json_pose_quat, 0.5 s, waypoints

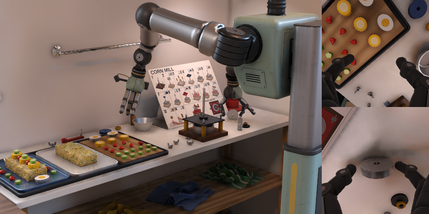R 547 -460 34, 6 -8 -100, -76 -65 1, 68, tips 0 -43 145, 23 101 131, 0 42 146, -23 103 129. L 664 129 155, 20 15 -97, 61 -79 1, 73, tips 0 46 145, 23 -102 129, 0 -45 146, -23 -103 129. Base. Camera -925 1640 748, 66 -71 -26, -73 -68 0
{"right": {"position": [0.547, -0.460, 0.034], "rotation": [0.024, 0.907, -0.419, 0.042], "gripper": 0.068, "thumb": [0.000, -0.043, 0.145], "index": [0.023, 0.101, 0.131], "middle": [0.000, 0.042, 0.146], "ring": [-0.023, 0.103, 0.129]}, "left": {"position": [0.664, 0.129, 0.155], "rotation": [0.037, -0.939, -0.321, -0.118], "gripper": 0.073, "thumb": [0.000, 0.046, 0.145], "index": [0.023, -0.102, 0.129], "middle": [0.000, -0.045, 0.146], "ring": [-0.023, -0.103, 0.129]}, "base": [0.000, 0.000, 0.000]}

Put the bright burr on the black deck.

{"right": {"position": [0.551, -0.464, 0.032], "rotation": [-0.064, 0.895, -0.414, -0.151], "index": [0.023, 0.103, 0.129]}, "left": {"position": [0.664, 0.130, 0.155], "index": [0.023, -0.102, 0.130], "middle": [0.000, -0.044, 0.146]}}
